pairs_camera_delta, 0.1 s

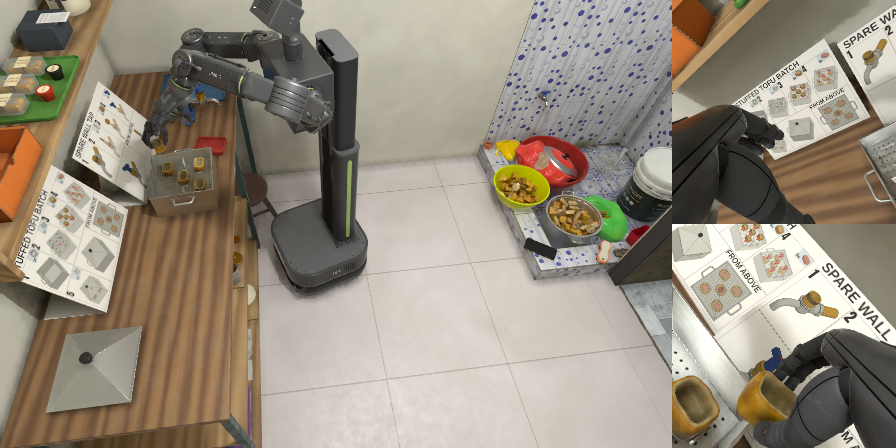R -660 -295 1603, -17 68 72, -84 28 -47, 35, tips 13 14 105, 20 61 106, 5 61 105, -8 35 50, -18 34 46. L -474 -290 1261, 0 60 80, 91 -34 25, 81, tips 13 10 103, 18 -89 104, 3 -90 105, -11 -90 102, -24 -88 86. Base. Camera 1266, 0 -60 -80

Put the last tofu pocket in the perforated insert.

R: position x=+21 y=+61 z=-31 rotation rx=+0.1 ry=+4.9 rz=+6.4 grip=-15 thumb thumb_x=+0 thumb_y=+5 thumb_z=+0 index index_x=+0 index_y=-2 index_z=+0 middle middle_x=+0 middle_y=-2 middle_z=-1 ring ring_x=+0 ring_y=-1 ring_z=+1 little little_x=+0 little_y=+0 little_z=+0 | L: position x=+0 y=+0 z=+0 | base forward=+0 left=+0 turn_left=+0.0
